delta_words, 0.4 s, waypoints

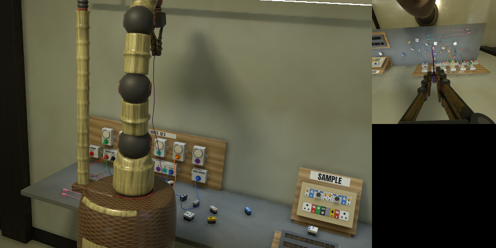R -130 131 1711, 9 97 22, -93 1 37, 11. Base. Camera 968, 2 27 96, 100 -8 0

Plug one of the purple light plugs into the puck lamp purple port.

R right 1 down 1 away 1 close 11 B500500500
